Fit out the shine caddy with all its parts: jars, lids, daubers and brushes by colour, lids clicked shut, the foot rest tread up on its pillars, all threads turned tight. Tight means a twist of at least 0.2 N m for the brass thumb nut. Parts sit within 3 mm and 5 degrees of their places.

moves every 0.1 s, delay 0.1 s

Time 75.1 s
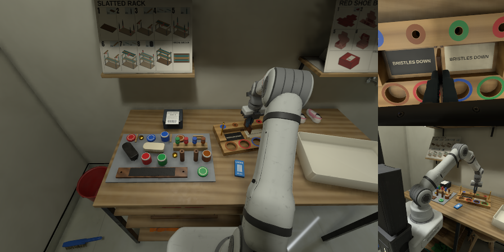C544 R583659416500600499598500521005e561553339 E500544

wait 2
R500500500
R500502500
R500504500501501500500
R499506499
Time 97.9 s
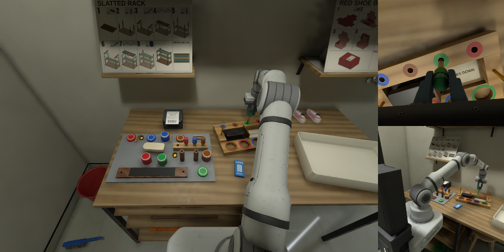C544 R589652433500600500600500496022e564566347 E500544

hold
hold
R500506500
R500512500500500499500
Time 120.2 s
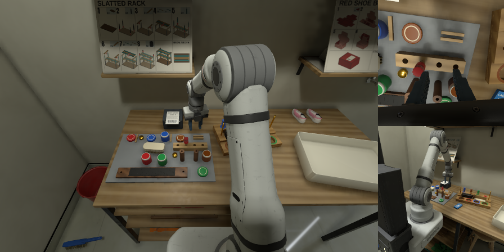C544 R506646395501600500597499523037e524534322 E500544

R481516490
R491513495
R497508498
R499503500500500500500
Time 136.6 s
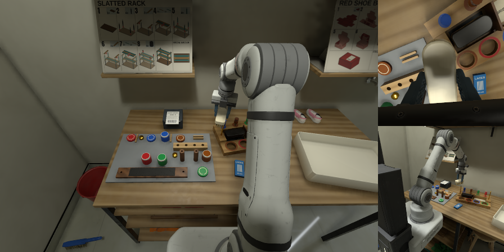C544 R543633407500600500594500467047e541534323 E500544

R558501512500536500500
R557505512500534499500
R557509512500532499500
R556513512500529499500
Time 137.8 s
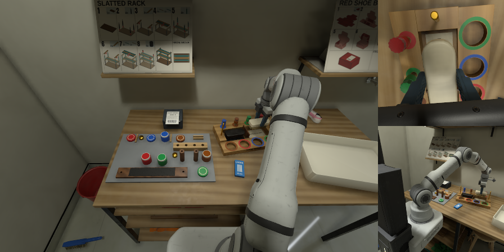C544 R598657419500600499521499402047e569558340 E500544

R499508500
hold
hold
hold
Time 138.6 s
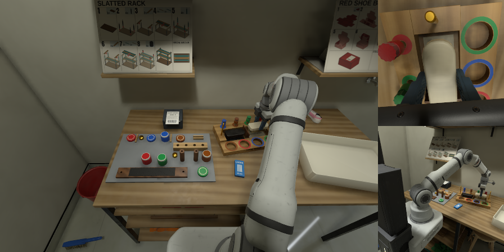C544 R599663419500600499520499402047e570560342 E500544

R500514499
R500513499
R500511500
R500508500
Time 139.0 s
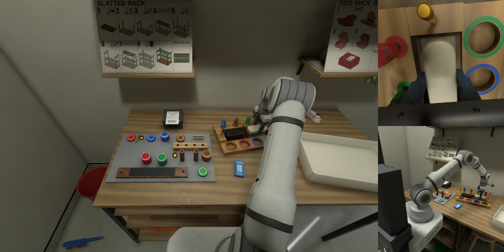C544 R599669419501600500521500402047e570563343 E500544

R500505500
hold
hold
R500500500
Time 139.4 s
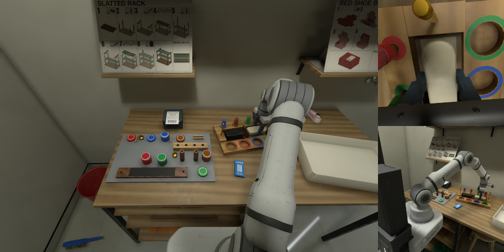C544 R599670419501600500521500402047e570564344 E500544

hold
hold
hold
R500500500500500500510
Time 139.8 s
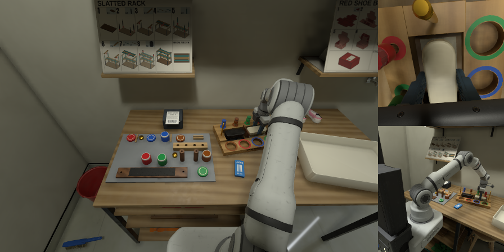C544 R599670419501600500521500402047e570564344 E500544

R500500500500500500508
hold
hold
hold
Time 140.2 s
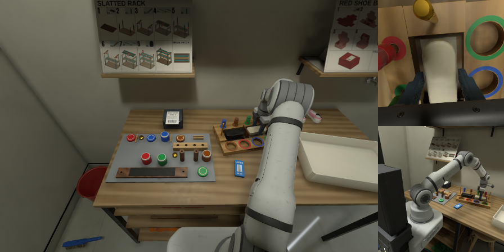C544 R599670419501600500521500402055e570564344 E500544

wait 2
R500492500
R499483498
R492475487500496500500
R483473475500492500485
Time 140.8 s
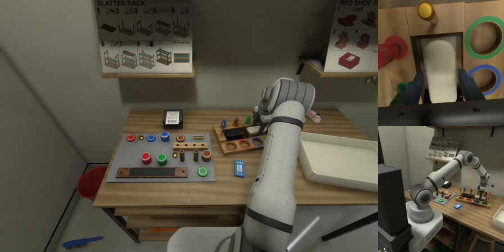C544 R599668419501600500521500402055e570562343 E500544

R470479468500487500500
R460487467500483500500
R452494469499479500500
R449495473499477500500
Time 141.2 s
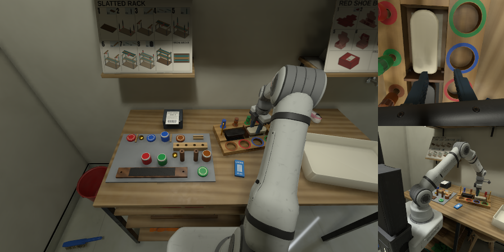C544 R588659407501600501537500407040e563548335 E500544

R447495476499476500500
R447495478500475501500
R446495480500474501500
R446495481500473500500
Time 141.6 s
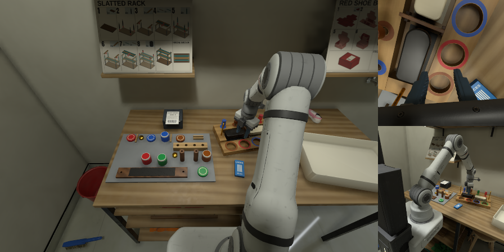C544 R567657397501600500565500424040e553538327 E500544

R445495483499473500500
R445494483499472500500
R445494484499472501500
R444495484500473501500
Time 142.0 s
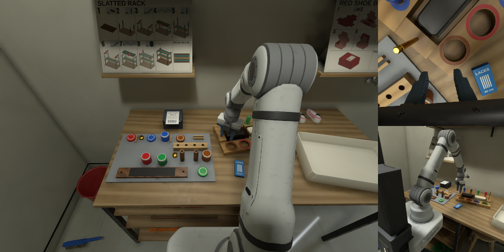C544 R545655390501600500589499454040e542533322 E500544

R444495484500474501500
R445495483500475500500
R445495483500476500500
R445495483499477500500
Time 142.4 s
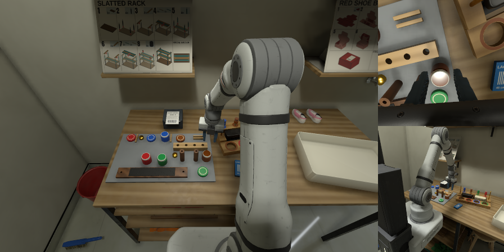C544 R523653383501600500599499490040e532530317 E500544

R447495483499479501500
R450497483500481501500
R458502485500486501500
R467507487500490500500
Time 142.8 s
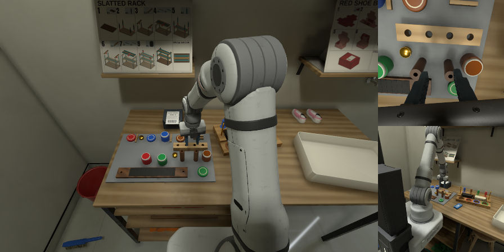C544 R502652376501600500598499520040e522528312 E500544

R480511492500494500500
R490511496
R497507499
hold
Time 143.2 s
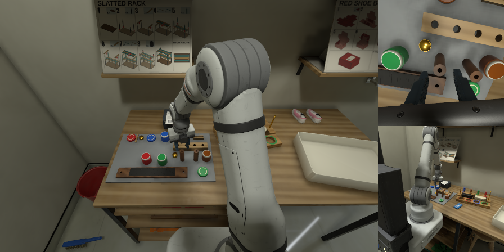C544 R492655372501600500595499530040e517529313 E500544

hold
hold
hold
R500509499
R500518499
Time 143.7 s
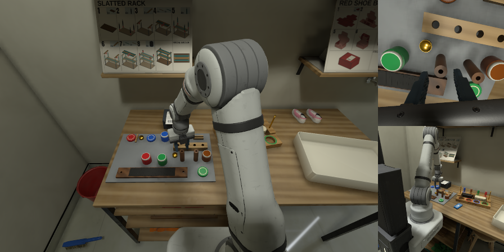C544 R492656372500600500595499530040e517530313 E500544

R500523499
R500521500
R500517499
R500512500
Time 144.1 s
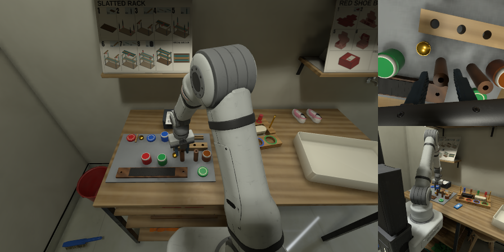C544 R492665372501600500595499530040e515533318 E500544

R500506500
hold
hold
R500499500500500500472
hold
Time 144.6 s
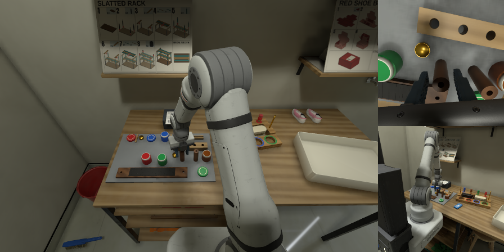C544 R492667372500600500595499530040e514535320 E500544

hold
hold
hold
hold
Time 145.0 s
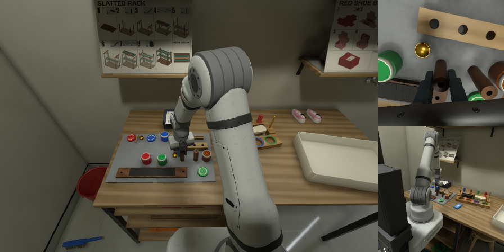C544 R492667372500600500595499530022e514535320 E500544

hold
hold
R500487500
R501473500
R507458502
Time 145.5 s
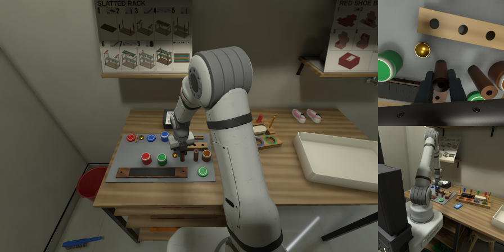C544 R492666372501600500595499530021e515534318 E500544

R516453505
R528455511499502500500
R539462515499503500500
R547471519500504500500
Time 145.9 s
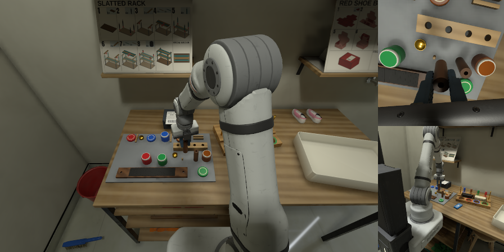C544 R498648374500600500596500529021e522527310 E500544

R550477520500504500500
R552483520500505500500
R553487521500505499500
R554491521500505499500
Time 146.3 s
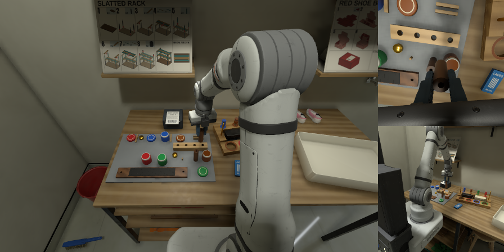C544 R517638382499600500597501523021e531525308 E500544

R554493522500505499500
R554494522500506500500
R554494522501507500500
R554494521501507499500
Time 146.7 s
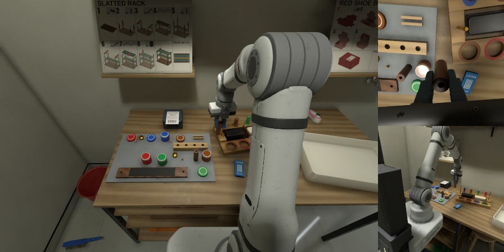C544 R539635391500600499599501516021e539527312 E500544

R555494521500506499500
R555494521500506499500
R555495521500506500500
R554494521500506500500
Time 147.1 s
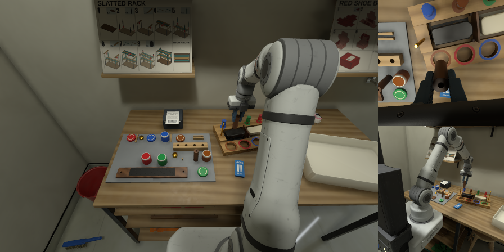C544 R561633400500600499600500507021e548531318 E500544

R554494522500506500500
R554494522501506499500
R554495521501506499500
R554495521500505499500
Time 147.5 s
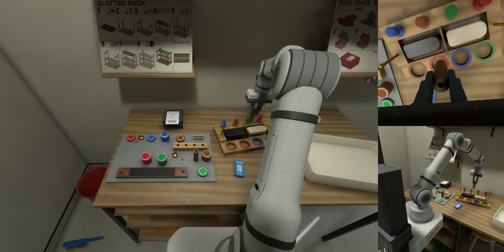C544 R583630408499600499600501498021e558538325 E500544

R554495521500505500500
R552495521500505500500
R549495519501504500500
R542498516501503499500
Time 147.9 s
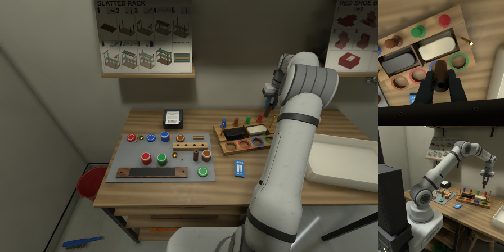C544 R604628417499600499600501491021e569550334 E500544

R534502513500502499500
R521506508
R511509505500501500500
hold
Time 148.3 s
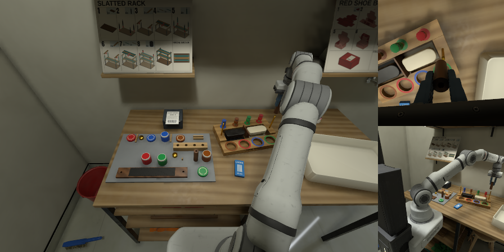C544 R618629423500600499599500488021e577563340 E500544

R500502500
hold
hold
hold
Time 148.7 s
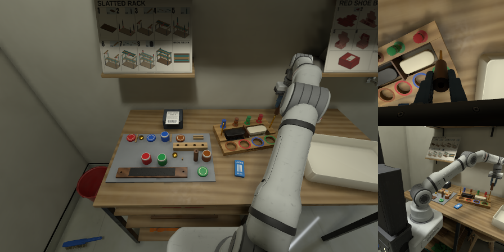C544 R619630423500600500599500487021e578564340 E500544

R500501500
R500503500
R500505500501500500500
R500506500
R500506499
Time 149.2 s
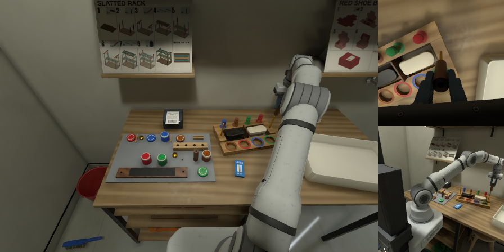C544 R619632423500600500599500487021e578564340 E500544

R500506500
R500506500
R500505500
R500506499
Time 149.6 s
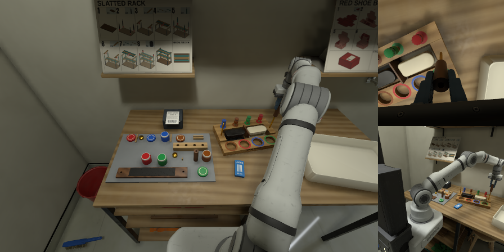C544 R619635423500600501599500487021e578564340 E500544

R500506500
R500506500
R500505500
R500504499
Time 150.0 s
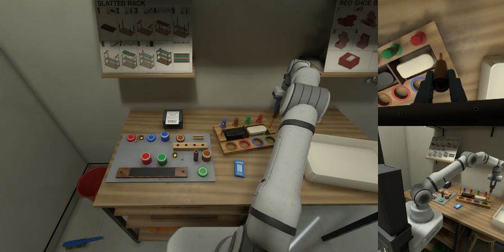C544 R619637423500600501599500487021e578564341 E500544

hold
hold
R500499500
hold
hold
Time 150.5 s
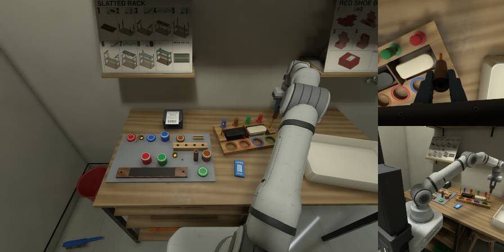C544 R619638423500600501599500487021e578564341 E500544

R500506500
R500514500
R500524500
R500529500
R500530500
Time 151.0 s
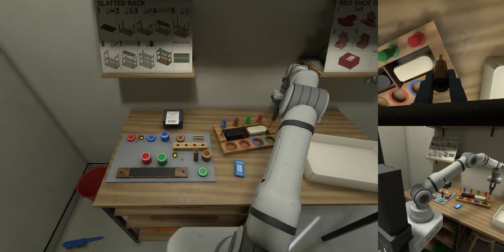C544 R619643423500600500599500487021e579566341 E500544

R500527500
R500523500
R500518500
R500513500
